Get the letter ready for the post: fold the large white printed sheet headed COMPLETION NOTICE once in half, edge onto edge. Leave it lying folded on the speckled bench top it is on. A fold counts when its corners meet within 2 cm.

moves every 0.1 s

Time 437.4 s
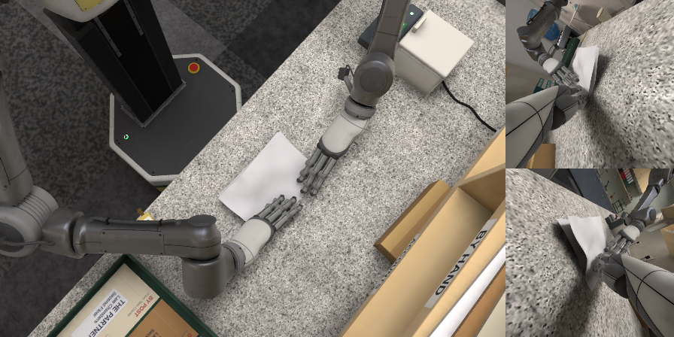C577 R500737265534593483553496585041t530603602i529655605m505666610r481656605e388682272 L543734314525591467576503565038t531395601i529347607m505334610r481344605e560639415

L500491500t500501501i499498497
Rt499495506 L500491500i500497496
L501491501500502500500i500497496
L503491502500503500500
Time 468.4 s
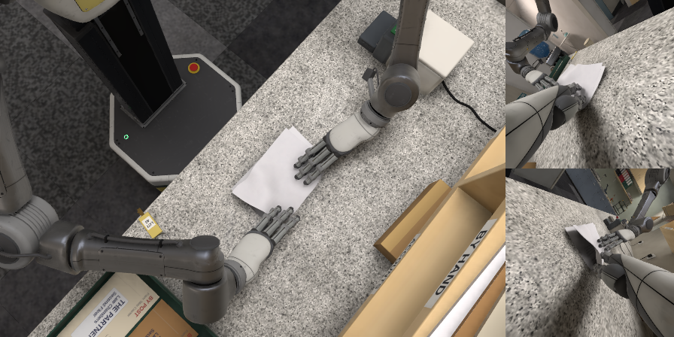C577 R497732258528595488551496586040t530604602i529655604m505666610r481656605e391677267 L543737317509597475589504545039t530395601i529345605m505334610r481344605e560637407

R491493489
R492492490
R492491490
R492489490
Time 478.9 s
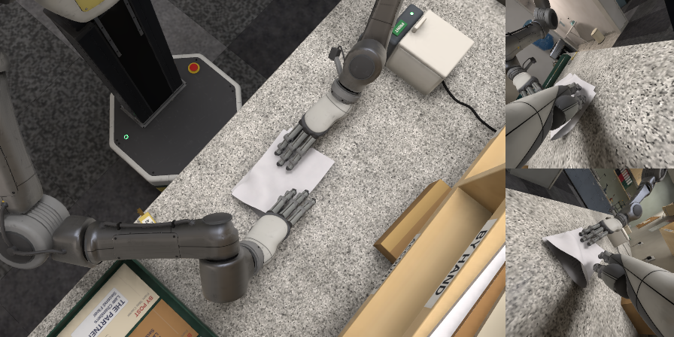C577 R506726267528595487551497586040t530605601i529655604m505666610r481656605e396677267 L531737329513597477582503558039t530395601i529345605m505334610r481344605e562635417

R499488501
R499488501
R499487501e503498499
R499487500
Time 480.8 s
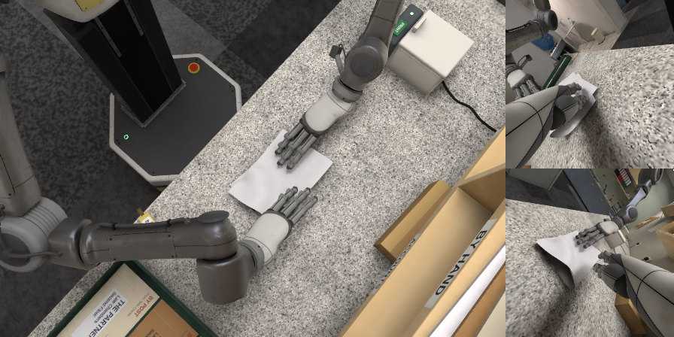C577 R506719267528595487551497586040t530605601i529655604m505666610r481656605e396675266 L531735329513597477582503558039t530395601i529345605m505334610r481344605e563633417

L499496500
L499496500
L499496501
L499497501
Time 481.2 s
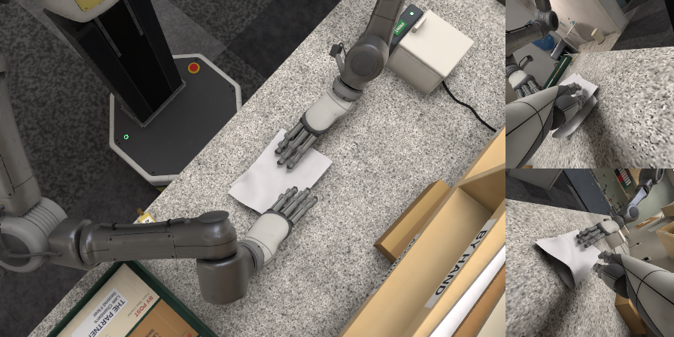C577 R506719267528595487551497586040t530605601i529655604m505666610r481656605e396675266 L531734329513597477582503558039t530395601i529345605m505334610r481344605e563632417

L499497501
hold
hold
hold
L500494500
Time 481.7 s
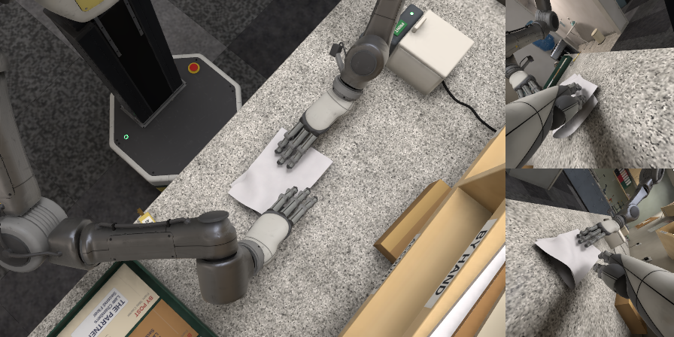C577 R506719267528595487551497586040t530605601i529655604m505666610r481656605e396675266 L531733329513597477582503558039t530395601i529345605m505334610r481344605e563631417

L499490500
L499489501
L499490501
L500489501
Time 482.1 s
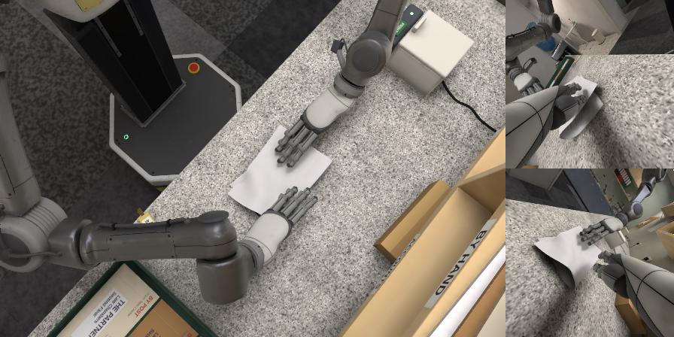C577 R506719267528595487551497586040t530605601i529655604m505666610r481656605e396675266 L531729329513596477582503558039t530395601i529345605m505334610r481344605e564628418

L500490501
L500491501
L501491500
L505491500
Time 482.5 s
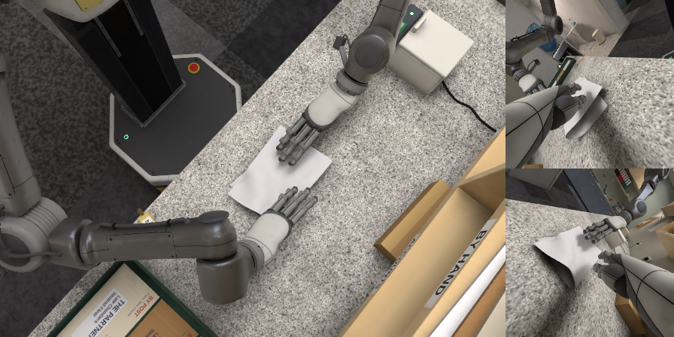C577 R506719267528595487551497586040t530605601i529655604m505666610r481656605e396675266 L531725329513597477582503558039t530395601i529345605m505334610r481344605e564624418

L509491501
L515491502
L519492501
L522493501
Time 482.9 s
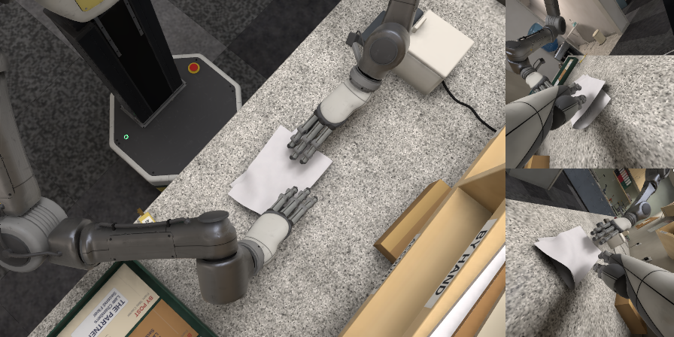C577 R506719267528595487551497586040t530605601i529655604m505666610r481656605e396675266 L538722329512597477582503558039t530395601i529345605m505334610r481344605e565622420

L525493502
L528493502
L527493501
L517496501
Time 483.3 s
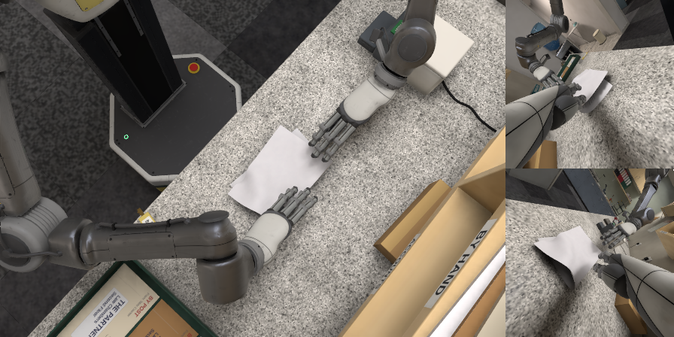C577 R506719267528595487551497586040t530605601i529655604m505666610r481656605e396675266 L549720329512597477582503557039t530395601i529345605m505334610r481344605e565621423

L506498501
hold
hold
hold
hold
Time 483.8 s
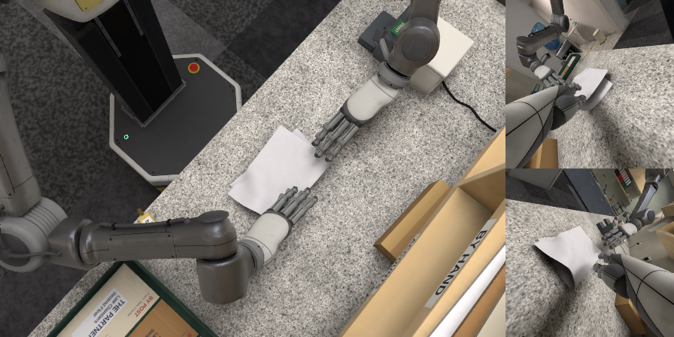C577 R506719267528595487551497586040t530605601i529655604m505666610r481656605e396675266 L550719329512597477582503558039t530395601i529345605m505334610r481344605e565621423

R498500500 L492499517500495499500
R497501499500499500500 L484498533501489498500
R496501500500498500500 L481497539501487497500
R496501500500498501500 L482497535501487497500
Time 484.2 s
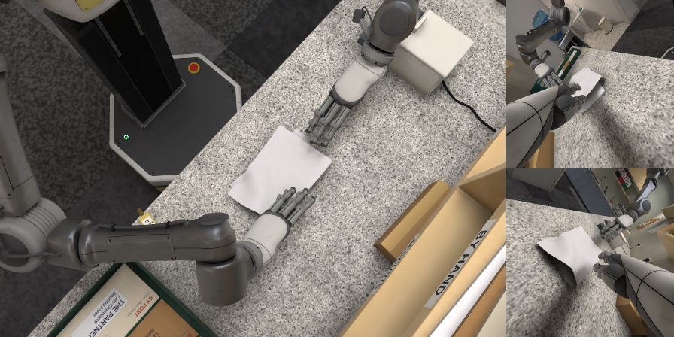C577 R505720267528595488550496587040t530605601i529655604m505666610r481656605e396675266 L545719342519596480572500569039t530395601i529345605m505334610r481344605e565616431

R496502498 L484499529501487497500
R496502497501499501500 L486500524502487497500
R496502498501498500500 L489499518502487497500
R496502499500498500500 L491499513501488497500
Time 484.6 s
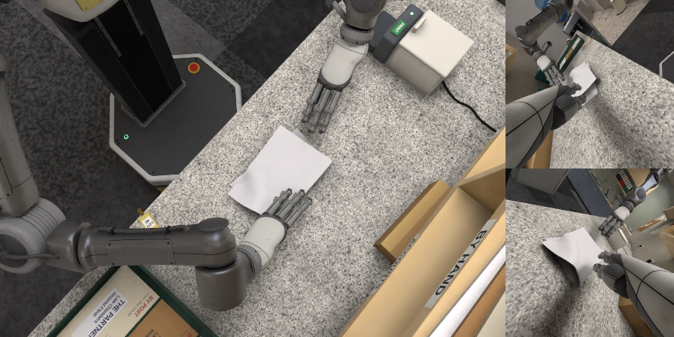C577 R504721266527596489548496588040t530605601i529655604m505666610r481656605e396675265 L540719351526596487557495582039t530395601i529345605m505334610r481344605e565609435

R496502499 L494502508501491497500
R496501499500499501500 L496507504501494498500
R497501499501498501500 L497517500
R497502499 L496524498
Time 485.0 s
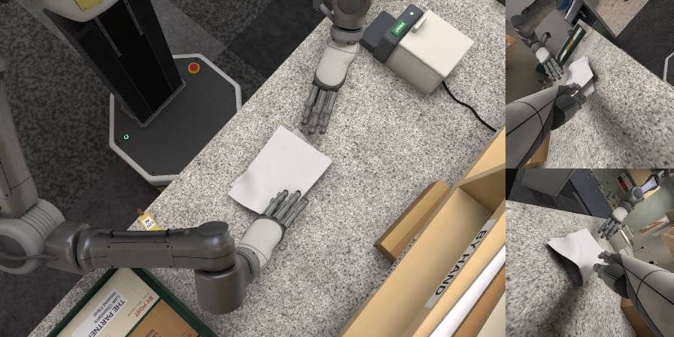C577 R502722265526596491546496589040t530605601i529655604m505666610r481656605e396674265 L539724352529595490550493586039t530395601i529345605m505334610r481344605e565610432

R496502499500498500500 L496526497500500500500e500523491
R496502499500498501500 L495522497e499521490
R496501499 L493516496e499517492
R496501499500499500500 L493510495
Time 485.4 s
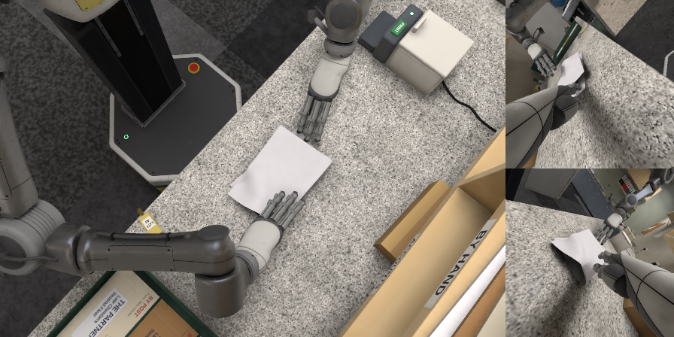C577 R501723265526596491544497590040t530605601i529655604m505666610r481656605e396674265 L537733350529595490550493586039t530395601i529345605m505334610r481344605e565619428

R496502499500498500500 L495509497
R496502499 L498509500
hold
L499501501
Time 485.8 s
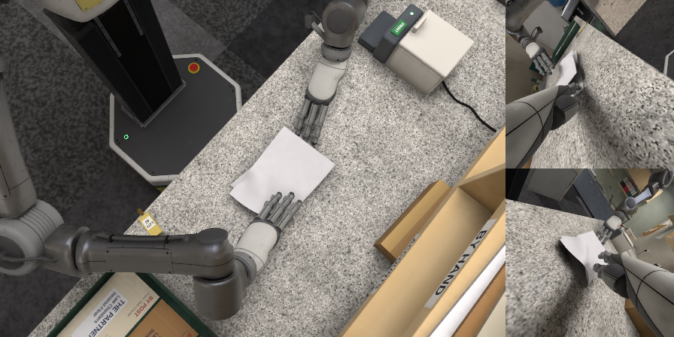C577 R500724264526596492542496591040t530605601i529655604m505666610r481656605e395674265 L536736350529595490550494586040t530395601i528344603m505334610r481344605e565623428

Lm500501500
R499499500
Li501501502
hold
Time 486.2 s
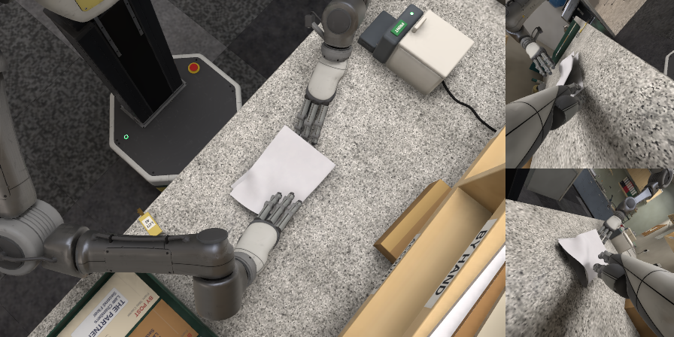C577 R500724264526596492542496590040t530605601i529655604m505666610r481656605e395674265 L536736350529595490550494586040t530395601i528344604m505335610r481344605e565623428

hold
R499499500 Li501502502
hold
Li501502502
hold
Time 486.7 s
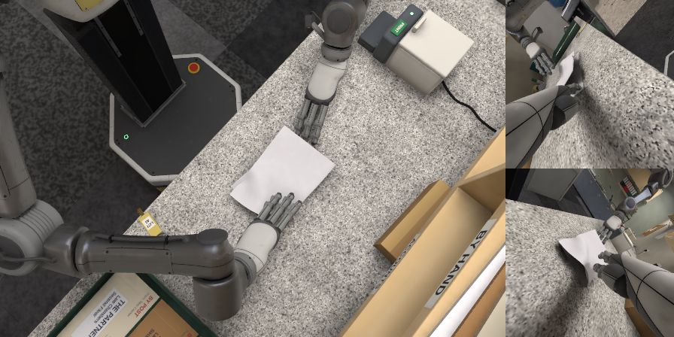C577 R500724264526596492542496590040t530605601i529655604m505666610r481656605e395674265 L536736350529595490550494586039t530395601i528344604m505335610r481344605e565623428

R499499501
Li501503503
R499501501
R499505501 Li502503503
R499509501
R498509502
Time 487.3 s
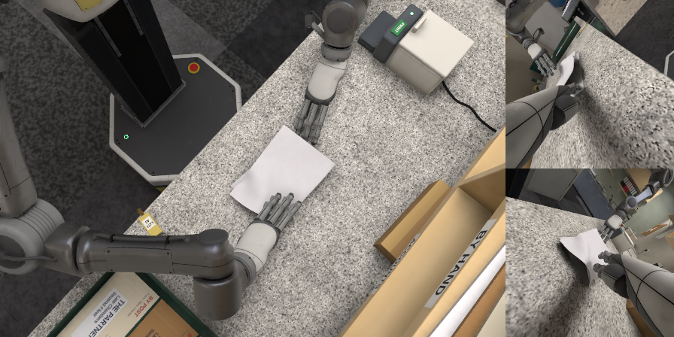C577 R500726264526596492543496590040t530605601i529655604m505666610r481656605e395674265 L536735350529595490550494586039t530395601i529345604m505335610r481344605e565623428

R498507502
R498504503500501500500
R497502504500502500500
R496501505500502500500
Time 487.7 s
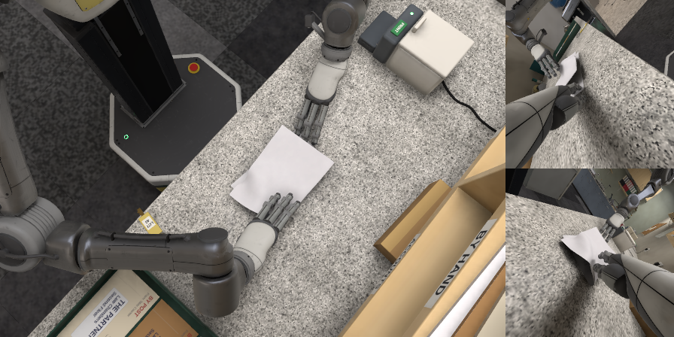C577 R499729265525596491544496590040t530605601i529655604m505666610r481656605e394676266 L536735350529595490550494586039t530395601i529345604m505335610r481344605e565623428

R495500506500503500500
R494500506500503500500
R493500507500503500500 Li501502503
R493500508
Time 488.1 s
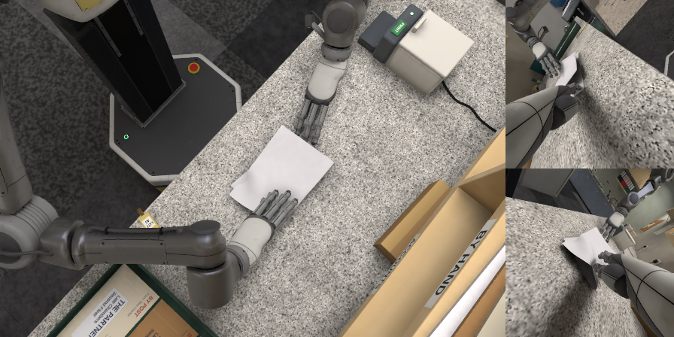C577 R497729267525596491548496588040t530605601i529655604m505666610r481656605e391677267 L536735350529595490550494586039t530395601i529345604m505335610r481344605e565623428

R494500508500502500500
R496500505
hold
R499499501
hold
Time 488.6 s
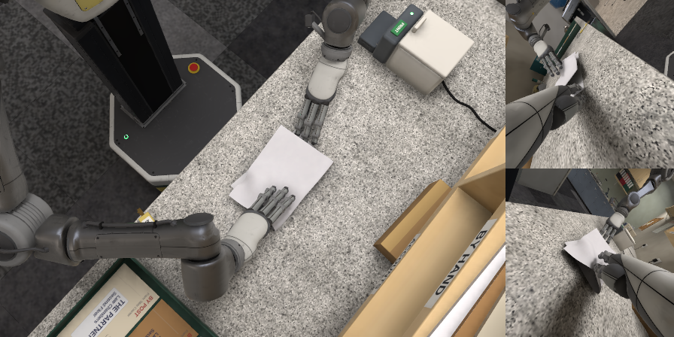C577 R495729269525596490549496587040t530605601i529655604m505666610r481656605e388678268 L536735350529595489550494586039t530395601i529345605m505335610r481344605e565623428

hold
R500500499495500502500
R500501499491501505500
R500500500493502504500
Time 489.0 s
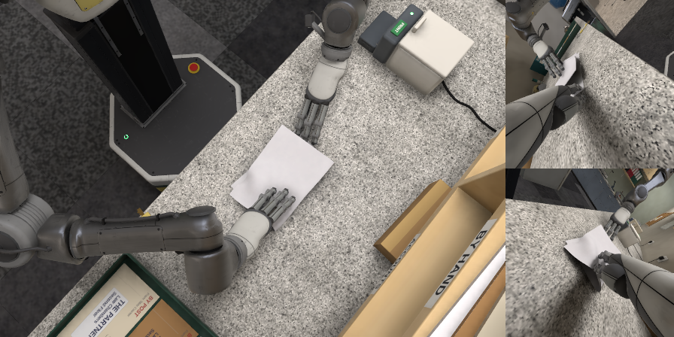C577 R495730268520596482550505587040t530605601i529655604m505666610r481656605e389677268 L536735350529595489550494586039t530395601i529345605m505335610r481344605e565623428

R499500502
R496500504500502500500 Li502502502
R495499505500502500500
R494499506500502500500
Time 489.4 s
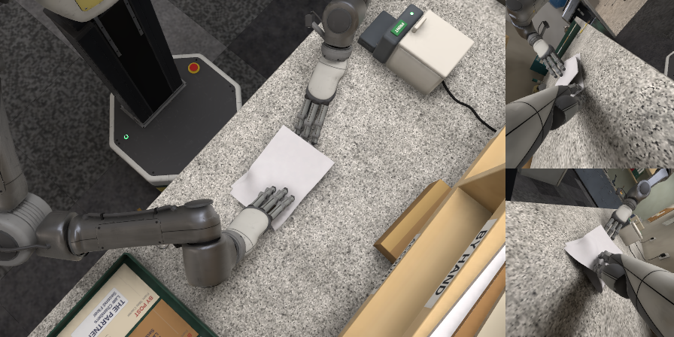C577 R494730270519596481552506585040t530605601i529655604m505666610r481656605e388678268 L536735350529595489550494586039t530395601i529345605m505335610r481344605e565623428

R493499508500502500500
R491499511500502500500
R491499512500502499500
R494499508 Li501503502
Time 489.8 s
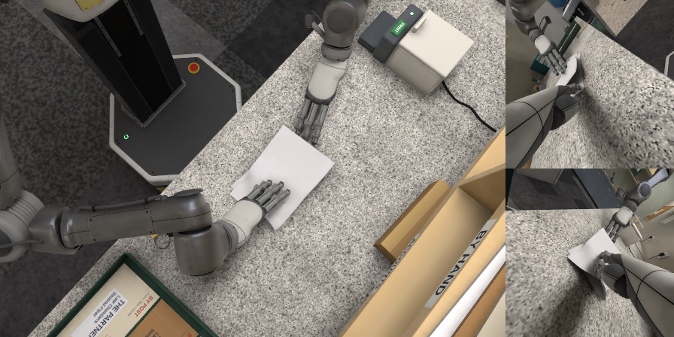C577 R491730274519596481555506583040t530605601i529655604m505666610r481656605e384680270 L536735350529595489550494586039t530395601i529345605m505335610r481344605e565623428

R497500503500501500500
hold
Li501502502
hold
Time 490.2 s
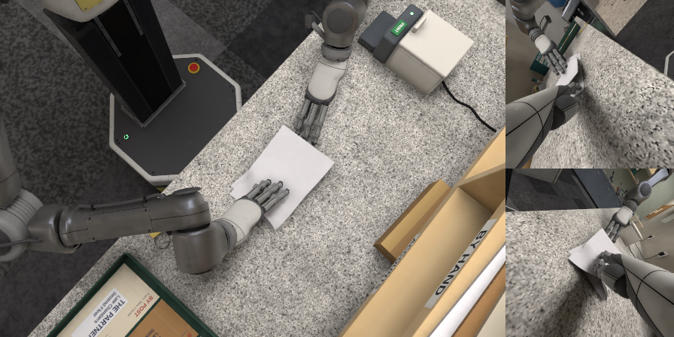C577 R491730274519596480555506583040t530605601i529655604m505666610r481656605e383680270 L536736350529595489551494586039t530395601i529346604m505335610r481344605e565623428

Li501502503
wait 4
Li501501502
hold
hold
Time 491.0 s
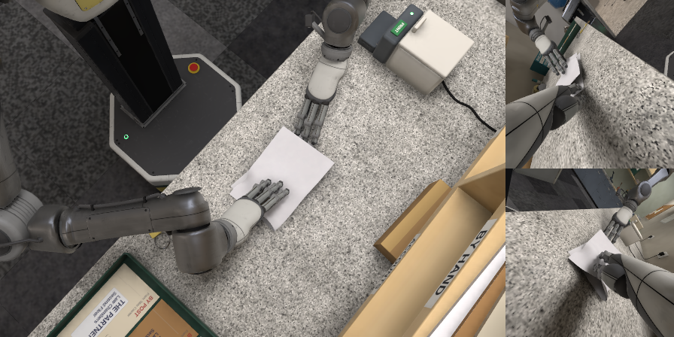C577 R491730274519596480555506583040t530605601i529655604m505666610r481656605e384680270 L536735350529595489551494586039t530395601i529345604m505335610r481344605e565623428

hold
hold
R499487503 Li500502502
R498476506
R497477509498502498500 Li500503502
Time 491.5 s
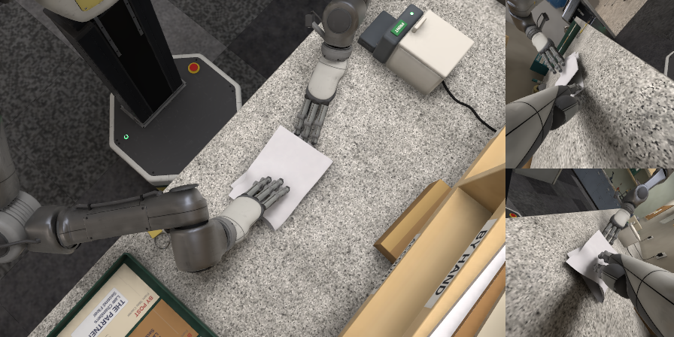C577 R491725275519596480555506583040t530605601i529655604m505666610r481656605e383679269 L536735350529595489551494586039t530395601i529345604m505335610r481344605e565623428

R496487512497504495500
R495494516495506492500
R494497521493508490500
R493499526492509488500
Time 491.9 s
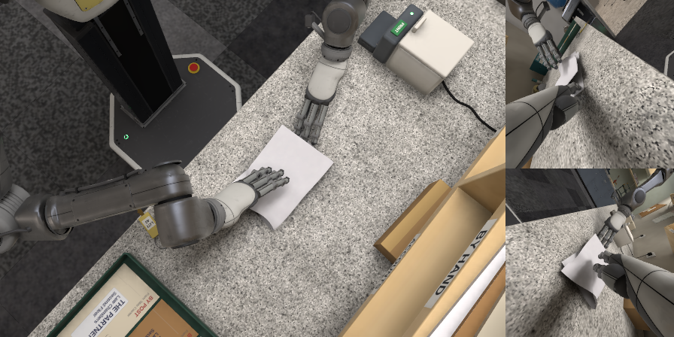C577 R489722281527592472563506578040t530604601i529655604m505666610r481656605e376683275 L536736350529595490551494586039t530395601i529346604m505335610r481344605e565623428

R493499530491509488500e479531545 Li501502503
R492499534491509488500e481533553
R492500538491509488500e482533561
R492501542491509488500e482531569
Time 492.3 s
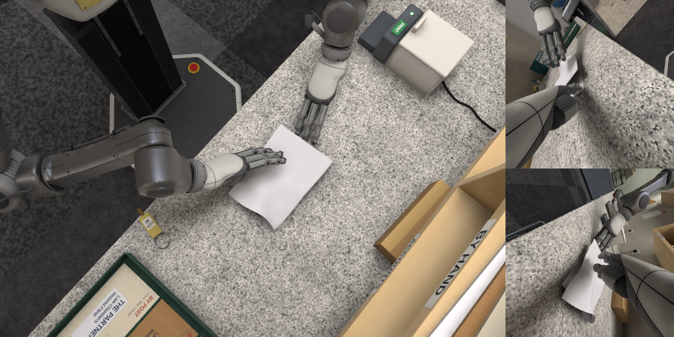C577 R486721294537582457573502568040t530604601i529655604m505666610r481656605e367697296 L536735350529595489551494586039t530395601i529345605m505335610r481344605e565623428

R492501542492508489500e484526572 Li501502502
R494500528495505493500e490515549
R497500511497502497500e496505519
R499500500499500499500e500500501
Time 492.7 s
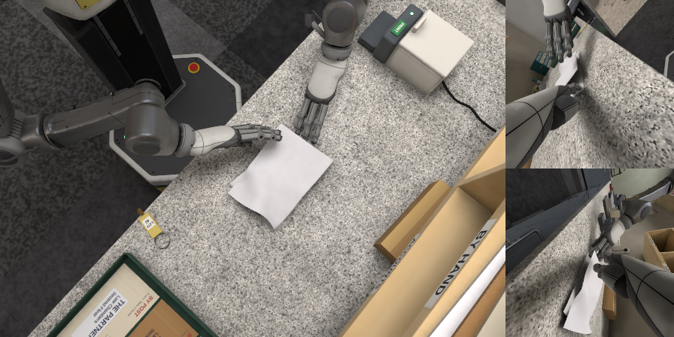C577 R484721305542575448579499562040t530604601i529655604m505666610r481656605e362704317 L536735350529595489550494586039t530395601i529345605m505335610r481344605e565623428

Li501501502
hold
R499499501
hold
